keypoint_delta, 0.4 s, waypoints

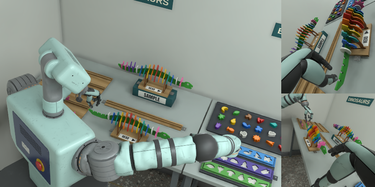R 292 1182 1042, -45 89 2, -29 -17 94, 81, tips 13 -10 103, 18 89 104, 3 90 105. L -136 1225 1335, 4 100 -1, -86 3 -51, 7, tips 13 -26 104, 13 -53 105, 6 -37 62. Base. Camera 1354, 5 65 76, 100 -7 0

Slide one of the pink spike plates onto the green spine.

R500500500t500500500i500500500 L412540533502500493486501510t500500500i500500500m500500500 B500500500
